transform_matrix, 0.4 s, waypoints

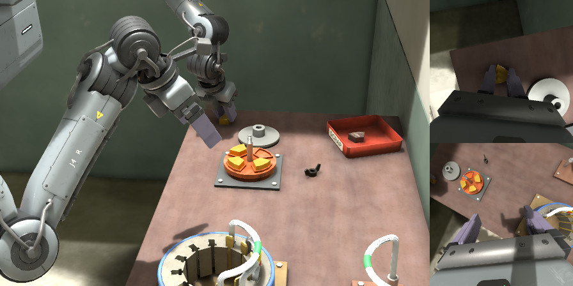R 395 38 247, 39 31 -87, 61 -79 -1, 94. L 375 521 24, 18 43 -89, 92 -39 0, 27. Base. Camera 579 -861 740, -15 85 -50, 99 15 -3
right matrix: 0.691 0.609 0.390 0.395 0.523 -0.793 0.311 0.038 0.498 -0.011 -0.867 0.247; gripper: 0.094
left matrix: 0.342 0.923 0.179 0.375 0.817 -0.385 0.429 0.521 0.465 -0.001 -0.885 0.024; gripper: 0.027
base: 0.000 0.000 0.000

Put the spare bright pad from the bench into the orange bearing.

right matrix: 0.692 0.609 0.389 0.395 0.524 -0.793 0.310 0.038 0.497 -0.011 -0.867 0.247
left matrix: 0.348 0.919 0.183 0.376 0.814 -0.394 0.427 0.519 0.465 0.000 -0.885 0.035; gripper: 0.001
